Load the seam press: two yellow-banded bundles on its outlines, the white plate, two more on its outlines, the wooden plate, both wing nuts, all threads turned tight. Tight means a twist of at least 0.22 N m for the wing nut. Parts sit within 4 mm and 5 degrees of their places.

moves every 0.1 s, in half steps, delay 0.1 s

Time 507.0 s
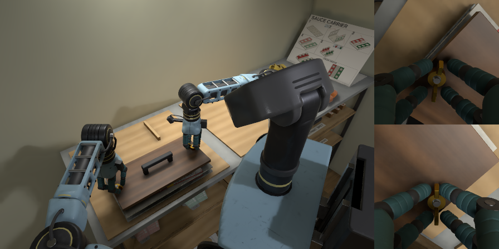C540 R500668420501600500523500597006t519487631i519509632m481511631r481489631e571620446 L435669376500600500527500596014t519519631i519489631m481481631r481512631e439618299

R502498496500604500500t500501500m500499500r500505500 L501498499500558500500r500495500
R502500496500600500500t500505498i500491496m500491496r500508497 L500498497500556500500t500499500i500501500m500502500r500499500
R500500497500582500500t500514492i500476487m500477486r500521487 L500500497500556500500t500489496i500515492m500516494r500485492
R500500497500564500500t500522487i500465477m500464475r500532477 L500500497500556500500t500480491i500528482m500530485r500472482
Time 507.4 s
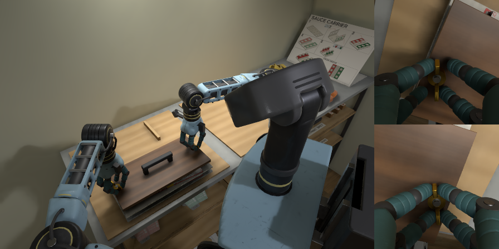C540 R500668420500600499569500572003t519489631i519508631m481511632r481493632e571620446 L435669376500600500558500582011t519519631i519491632m481482631r481509632e439618299

R500498497501558499500t500524486i500465475m500463473r500534474 L500498497500556500500t500476487i500534474m500535478r500465474
R500496497501556499500t500523487i500466475r500533475 L500496497500556500500t500481490i500530477m500530481r500469477
R500496497500556500500 L500496497501556501500
R500496497501556501500t500522487 L500496497503556500500t500483491m500528482
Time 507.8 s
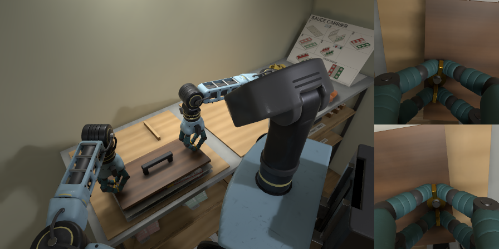C540 R500669420501600499591499542000t518491630i519505630m481509631r481494630e571620446 L435669376500600500582500558000t519511628i519496629m481490628r481505629e439618299

R500496497501556501500 L500496497501556499500
R500496497500556500500 L500496497500556500500r500469476
R500496497500556500500 L500496497500556500500
R500496497500556500500 L500496497501556501500
